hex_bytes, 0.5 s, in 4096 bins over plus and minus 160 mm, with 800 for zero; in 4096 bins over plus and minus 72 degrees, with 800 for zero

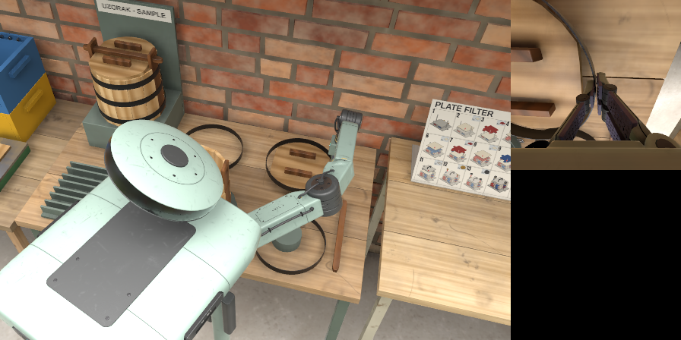R 334 1366 1210, -5 100 0, 97 5 -22, 3. Base. Camera 1423, 2 75 66, 100 -3 0

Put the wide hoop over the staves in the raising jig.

7F87E866A800800800FFF800800800
